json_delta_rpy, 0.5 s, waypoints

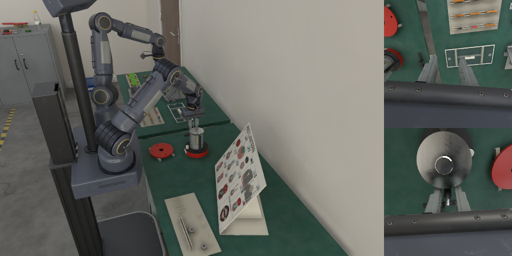R 487 90 125, 0 1 -100, -100 -1 0, 23. L 381 372 308, 0 0 -100, 20 98 0, 40. Base. Camera 59 -1211 983, 26 81 -53, 95 -31 -1

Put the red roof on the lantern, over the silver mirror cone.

{"right": {"position": {"x": -52.4, "y": 4.4, "z": 73.6}, "rotation": {"roll": 0.1, "pitch": 0.0, "yaw": 4.8}, "grip": 0.57}, "left": {"position": {"x": -0.1, "y": 0.0, "z": 0.0}, "rotation": {"roll": 0.1, "pitch": 0.0, "yaw": 0.0}}}
